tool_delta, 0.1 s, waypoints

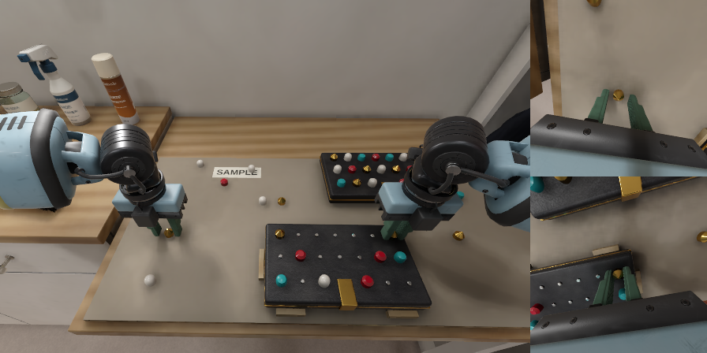R 252 417 252, 0 100 0, 100 0 0, 18. L -208 447 277, 0 100 -1, 100 0 -2, 34. Base. Head 0 46. Camera 477, 0 72 70, 100 0 0

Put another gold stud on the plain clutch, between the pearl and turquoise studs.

R500500504500501500482 L500500506500500500500 B499500500 E502500
